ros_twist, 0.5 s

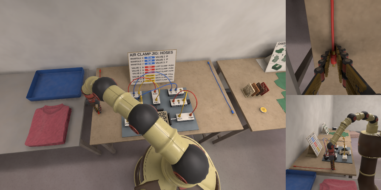R 620 398 22, -14 1 -99, -15 -99 1, 15. Base. Camera 46 178 1107, 49 -15 -86, -29 -96 1

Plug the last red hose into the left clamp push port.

twist: {linear: {x: -0.001, y: -0.004, z: 0.056}, angular: {x: 0.00, y: 0.00, z: 0.00}}
gripper: {position: 0.000}
cmd_vel: {linear: {x: 0.000, y: 0.000}, angular: {z: 0.000}}
